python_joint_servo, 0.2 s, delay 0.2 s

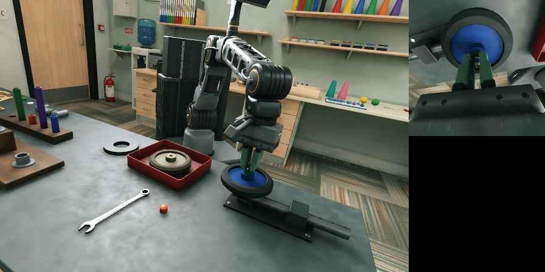R joints 11 22 80 0 77 -134, 539 -94 120, 0 -1 -100, -84 -54 0, 12. Torso joints 286. Base. Camera 905 -419 366, -82 43 -38, 42 90 11
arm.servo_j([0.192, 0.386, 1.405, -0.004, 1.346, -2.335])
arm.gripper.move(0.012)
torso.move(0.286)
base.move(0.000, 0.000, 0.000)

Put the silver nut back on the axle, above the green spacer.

arm.servo_j([0.192, 0.388, 1.405, -0.005, 1.345, -1.449])
arm.gripper.move(0.000)
